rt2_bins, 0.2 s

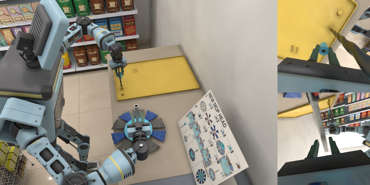R 508 -129 192, -1 100 -4, -100 -1 0, 34. L 416 318 96, 0 1 -100, -95 -31 0, 29. Base. Camera 507 -802 1073, 2 69 -73, 100 -8 -5

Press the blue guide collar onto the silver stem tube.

0 128 128 128 128 128 128 177 129 120 172 133 128 92 200 128 128 128
